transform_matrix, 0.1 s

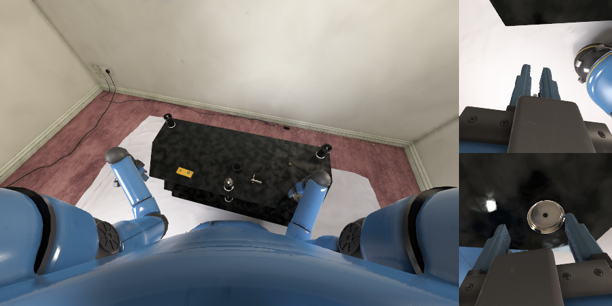R 340 -374 495, 0 1 -100, 1 -100 -1, 80. L 410 450 563, 0 0 -100, -47 -88 0, 16. Base. Head 0 58. Camera 99 0 1318, 52 0 -85, 0 -100 0
right matrix: 1.000 0.009 0.004 0.340 0.009 -1.000 0.013 -0.374 0.004 -0.013 -1.000 0.495; gripper: 0.080
left matrix: 0.885 -0.467 -0.001 0.410 -0.467 -0.884 -0.004 0.450 0.000 0.004 -1.000 0.563; gripper: 0.016
base: 0.000 0.000 0.000
head: -0.001 1.021

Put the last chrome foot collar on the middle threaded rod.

right matrix: 1.000 0.009 0.003 0.337 0.009 -1.000 0.004 -0.391 0.003 -0.004 -1.000 0.491
left matrix: 0.885 -0.466 -0.002 0.410 -0.466 -0.885 -0.004 0.450 0.000 0.004 -1.000 0.563
head: 0.001 1.021
